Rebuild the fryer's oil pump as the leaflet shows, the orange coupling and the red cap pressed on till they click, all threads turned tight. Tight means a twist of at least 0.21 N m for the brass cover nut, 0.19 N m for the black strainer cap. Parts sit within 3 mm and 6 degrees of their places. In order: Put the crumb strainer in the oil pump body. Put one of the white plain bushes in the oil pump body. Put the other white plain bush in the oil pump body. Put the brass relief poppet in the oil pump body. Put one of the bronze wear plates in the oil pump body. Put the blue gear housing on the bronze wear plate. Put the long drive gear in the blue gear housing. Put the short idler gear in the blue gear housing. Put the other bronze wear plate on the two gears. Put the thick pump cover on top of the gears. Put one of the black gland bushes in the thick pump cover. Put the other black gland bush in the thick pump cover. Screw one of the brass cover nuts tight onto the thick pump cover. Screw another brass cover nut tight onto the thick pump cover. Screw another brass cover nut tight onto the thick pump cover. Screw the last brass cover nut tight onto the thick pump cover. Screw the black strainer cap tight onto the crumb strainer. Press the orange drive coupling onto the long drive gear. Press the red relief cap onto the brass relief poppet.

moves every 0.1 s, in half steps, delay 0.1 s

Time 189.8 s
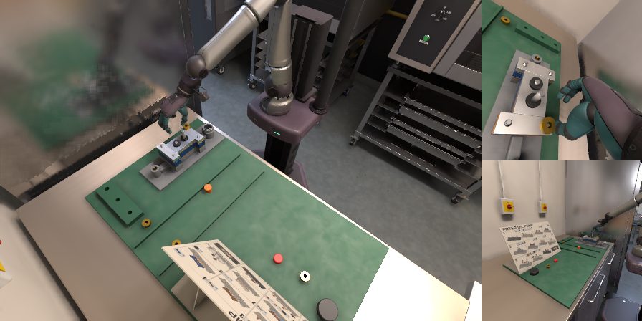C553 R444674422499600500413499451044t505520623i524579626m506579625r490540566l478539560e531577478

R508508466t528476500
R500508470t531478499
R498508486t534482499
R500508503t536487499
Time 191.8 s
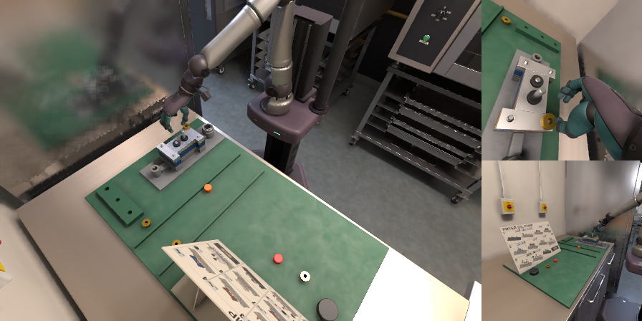C553 R445674424498600500413498451037t509527623i524579626m506579625r490540566l478539560e535577477

R500486503t526461497e500500507
R504480501t525464496
R507478498t514487496
R517490498500502497500t490515503
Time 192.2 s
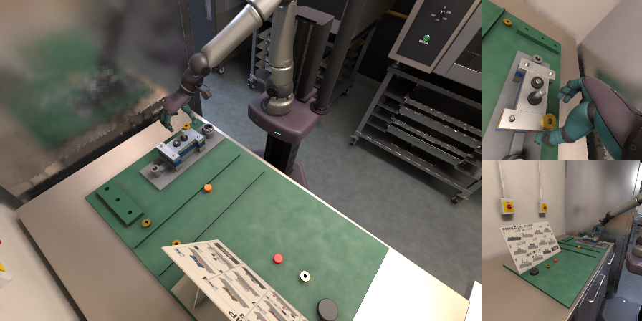C553 R446671423498600500413498451075t534489620i524579626m506579625r490540566l478539560e536576478

R525504494t484523504
R521514496t486522503
R511520499t493512500
R504522501t495505500
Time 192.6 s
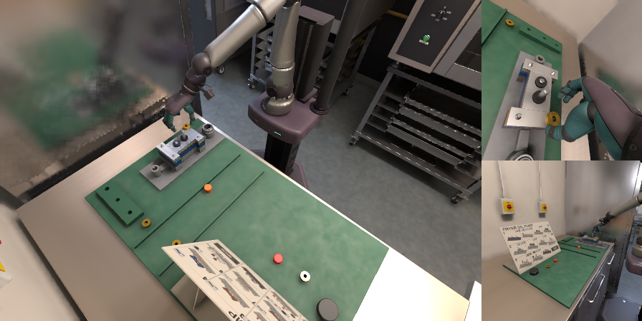C553 R449673423499600500413499452052t518512624i524579626m506579625r490540566l478539560e538576476

R502520501
Rt497503500
R500506500
hold
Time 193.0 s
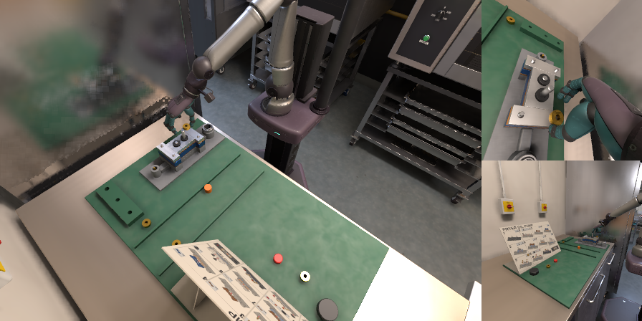C553 R449675423500600500412500452052t514512624i524579626m506579625r490540566l478539560e536576477

Rt500503500
Rt500504500
R500500503t501501500i499495500m500495500
R506500505t501500500
R511500509i500494500m500495500
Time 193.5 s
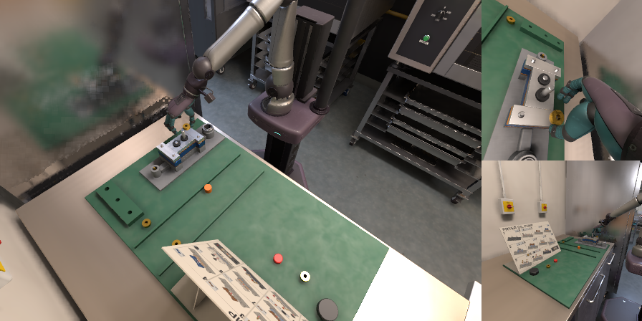C553 R449676423499600500412499452048t515513625i524575626m506575625r490540566l478539560e536576477

R516500509i500494500m500495500
R517500511i500494500m500495500
R514500508i500494500m500495500
Ri500494500m500495500
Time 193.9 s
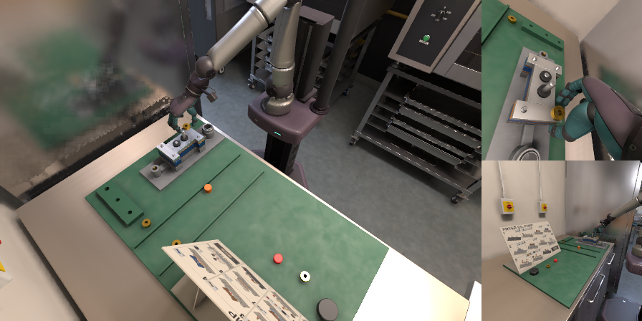C553 R451676424499600500412499452042t515513625i524569626m506570625r490540566l478539560e540576475

Ri500494500m500495500
R503502502500502500500i500493499m500495500
R504502501501510498500i500492499m500495500
R503502500501520498500i500492499m500495500
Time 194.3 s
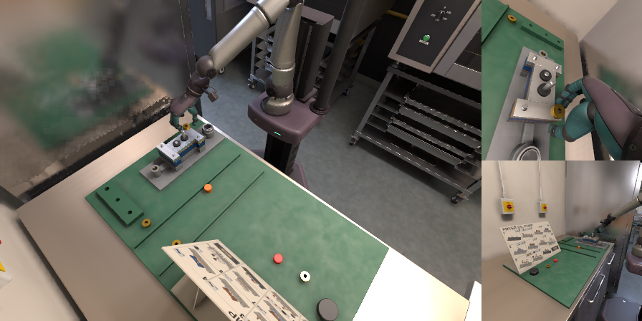C553 R452676425499600500412499453037t515513625i524565626m506563625r490540566l478539560e541576474

R503500500501528498500i500495499m500495500
R503500500500530500500t500504500i500497499m500499500
R504500501500524500500t500511499i499494498m500497498r500500499l500500499
Rt501520497i498490497m499493496r500500497l501500497
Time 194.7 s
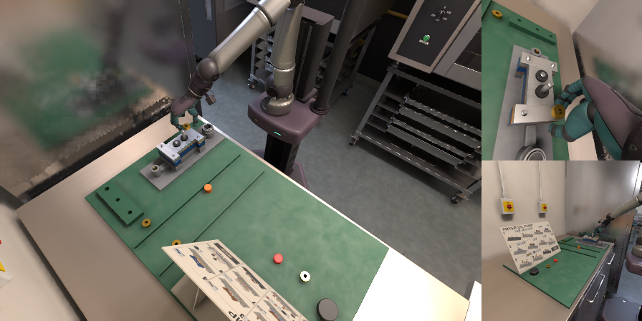C553 R452676424500600500406500467031t515517624i524563626m506562625r490540566l478539559e541576474

Rt502527493i498485495m499487494
R503500502t502522493r500500497l501501497
Rt502523493i497482494m500484494r500500497l501501497
hold
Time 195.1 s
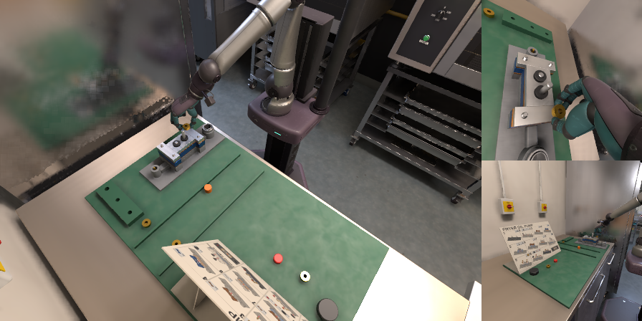C553 R452676425500600500405500470020t516526623i524561626m506560625r490540562l479540556e541576474

Rr500500497l500500498
R504500501500506500500r500500497l500500498
R504500501500516500500l500500498
R506500502498528499500
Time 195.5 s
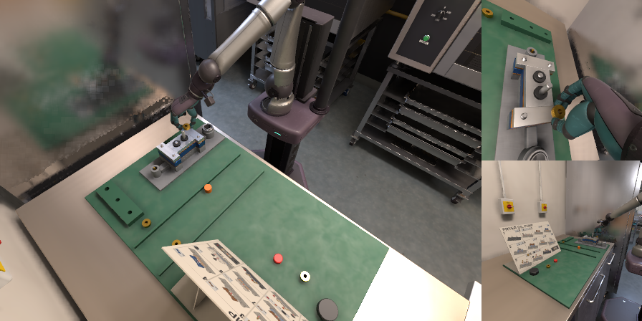C553 R451676424499600500404499472020t515525623i524560626m507560626r490540559l479540553e541576474

R504500501498536499500r500501498l500501498
R506500502500540500500
R504500501500540500500
R503500502500540500500t505523493i497484494r499501499l500501499
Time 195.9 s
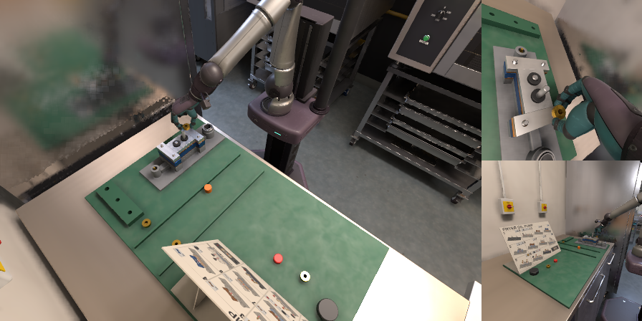C553 R451676424500600500400500492019t513526623i524559626m507561626r490541557l479541551e539576474

R503500502500542500500
R505500504500542500500
R505500504500542500500t508523493i497486494m498483492r500502499
R505500504501542498500
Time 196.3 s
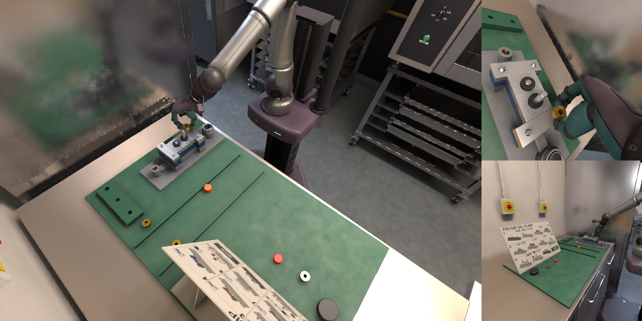C553 R451676424499600499401499514019t511526623i524558626m508561626r490542556l478542551e534576475

R505500504501542498500e447508507
R505502504501538498500t510523493m497482491
R505502504500530500500
R505502504500524500500t513523493
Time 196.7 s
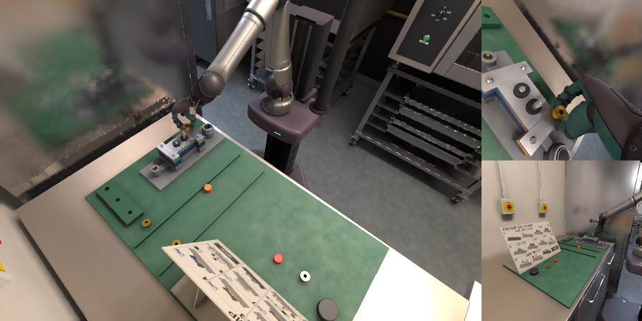C553 R451676424499600500406500533019t510526623i524558625m506561626r490543556l478542550e527577476

R505500504500520500500
R505500506501518498500t505522493
R507500508501516498500t498518494m500481490
R507500508501520498500t495516495
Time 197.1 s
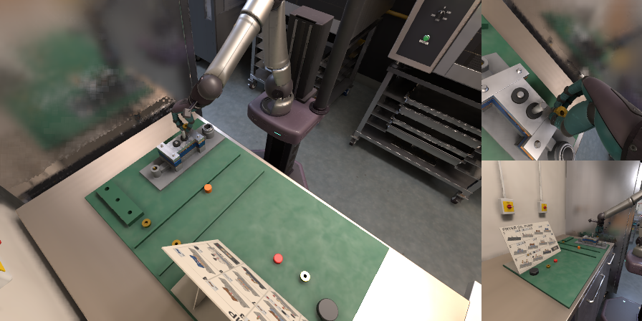C553 R451676424499600500409499542013t524531623i523556625m507561626r490543556l478542550e524578476

R508500506501528498500
R508500506501530498500t494517494i498489496m495480490
R508500506501528498500
R510502507501522498500
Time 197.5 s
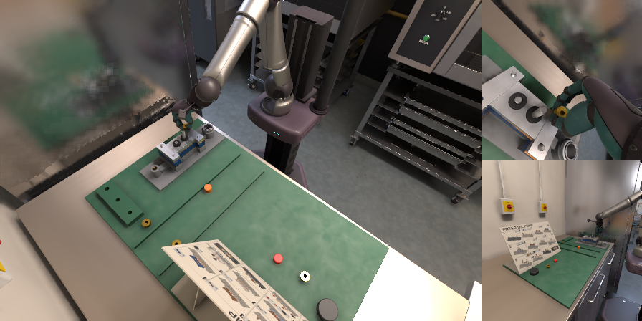C553 R451676424500600500416500554014t521530623i524555624m503561626r490543556l478542550e520579474

R510500507500518500500t496522493i497487496m502476489
R507500508500516500500
R507502508500516500500
R508502506501516498500t495522492
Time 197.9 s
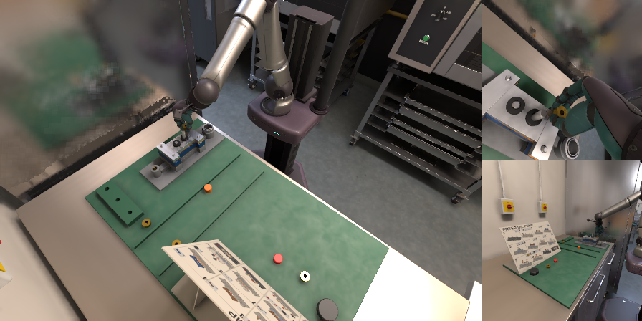C553 R451675424499600500421500561014t520529624i525554626m504561627r490543556l478542550e518580474

R508502506501516498500
R508502506501516498500t494523492m501478489
R508504506501514498500
R508504506501514498500
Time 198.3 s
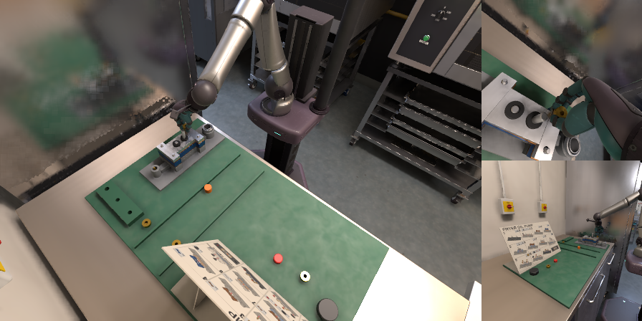C553 R451675424499600500426499567015t519528624i526554626m508562627r490543556l478542550e516580473

R509504504501514498500
R508504503501520498500
R509504502500528500500e470512493
R509502502500534500500t495525491i496489496e464514490
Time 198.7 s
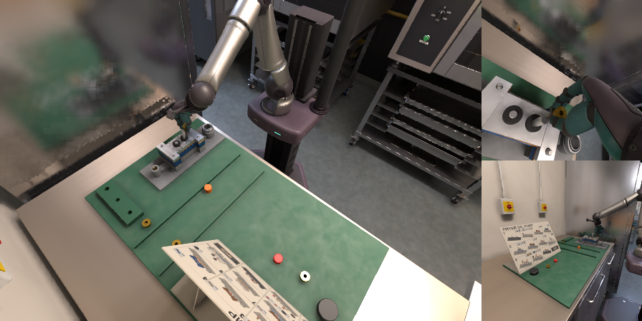C553 R451675424499600500434499575016t518527624i525554626m510562627r490543556l478542550e513581472

R509504502498538499500
R509504502500540497500
R510504503500540497500
R510504503501534498500
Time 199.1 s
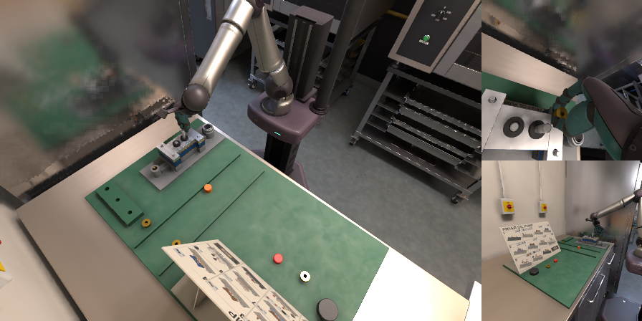C553 R450675424499600500451499587015t516527624i524552625m511562627r490543556l478542550e507584470

Rt499525491i497493497m494476488
hold
R504498501500500500500t503525491i497488494m494478490
hold
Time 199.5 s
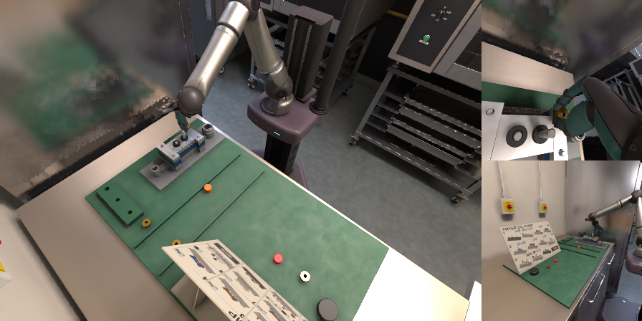C553 R450675424498600501458499591013t515528624i523550625m505562628r490543556l478542550e505585468

hold
hold
hold
Rt499524491m506479490
Rt498522493
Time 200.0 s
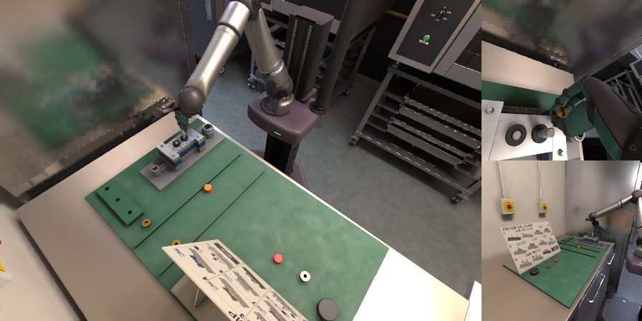C553 R450675424498600501457499590011t517529624i525549624m500561627r490543556l478542550e505585468

R504498501t499510497i498496498m503490496
R503498500t499500500i499500500m496498499
R503496500t500498500i500502500m493501499
Rt500496500i500504500m495503499
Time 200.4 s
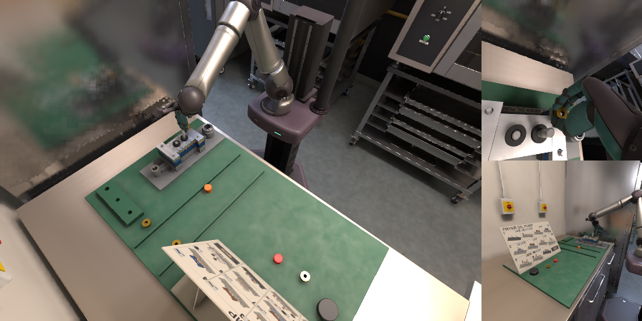C553 R450675424499600501458499591015t517527624i525551625m500563628r490543556l478542550e505585468

R509498502498488499500t499488500i502520500m499512498r500499502l500499501
R515502504498474499500t499483500i500529499m501519498r500498506l501498505
R515504504498462499500t499490501i498528499m504514499r500499504l500498504
R512504504498456499500t499497500i497513500m506506499r500499507l501499506
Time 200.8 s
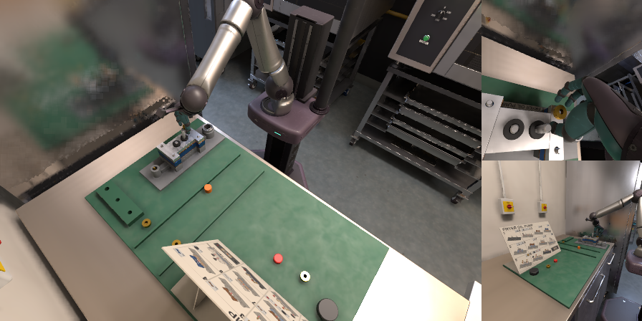C553 R452675424499600500448500585051t516513624i526578624m500579626r490541560l478540554e509583470

R506502502498452499500i498501501
R503500502500452500500m504499500r500499505l501500504e541484522
R500498503500452500500m502500500r500500502l500500502
R502498501500452500500r500500501
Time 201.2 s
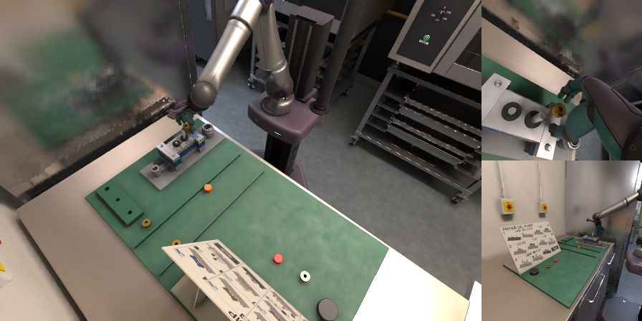C553 R453676424500600500427500569051t515514624i524580625m506579625r490540566l479539559e516580473

R502498501500452500500
R502498501500450500500
R500498503500450500500
R500498503500452500500
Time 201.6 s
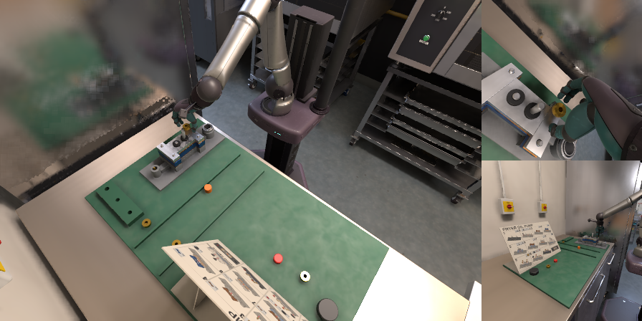C553 R453675424501600500411501546051t515514624i524579625m506579625r490541566l479539559e524578475

R500498503499452502500
R502498501499452502500
R502498501499452502500
R502500501500452500500
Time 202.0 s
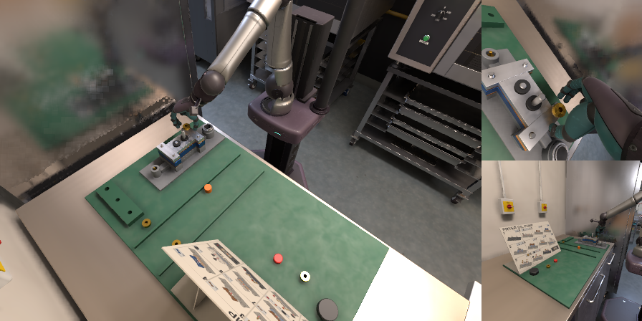C553 R453675425500600500402500520051t515514624i524579625m506579625r490541566l479539559e533576475

R502500501500452500500
R502500501500452500500
R499498502500452500500
R499498502500452500500
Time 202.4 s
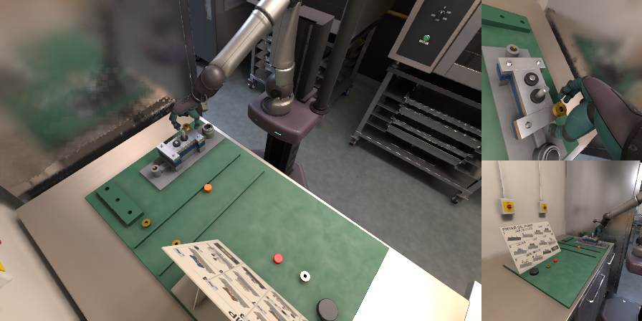C553 R453676424501600500400501494051t515514624i524579625m506579625r490541566l479539559e539576474

R499498502499452502500
R499498502499450502500
R499498502499450502500
R498498503499452502500
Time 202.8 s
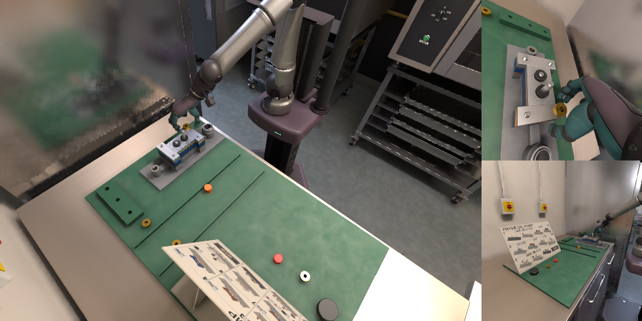C553 R453675424501600500406501467051t515514624i524579625m506579625r490541566l479539559e542576473

R494498501499462502500
R488498496
R483498492
R482496491e469502521
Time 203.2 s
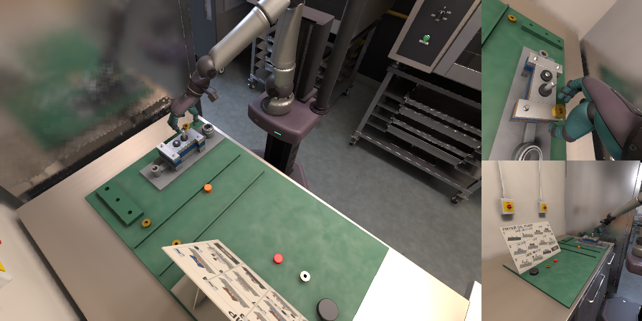C553 R451675424500600500412500452051t515514624i524579625m506579625r490541566l479539559e540576474

R481496485
R479498479
R481500473
R485500471
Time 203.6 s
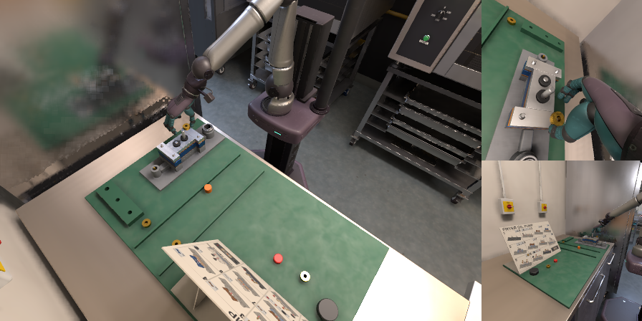C553 R448675421501600500413501452057t514508624i524579625m506579625r490541566l479539559e534576477

R482498471t501508500
R474498478t500511500
R470498493t500514500
R473498512t497514500
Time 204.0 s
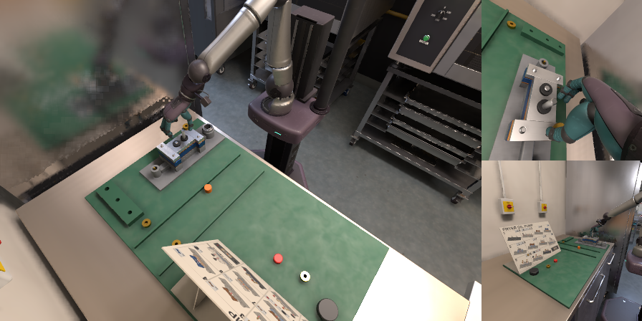C553 R446675417500600500412500452053t519512624i524579625m506579625r490541566l479539559e529577478

R482500527t495510500
R491500531
R496500535t488506499
R498500539t486504499
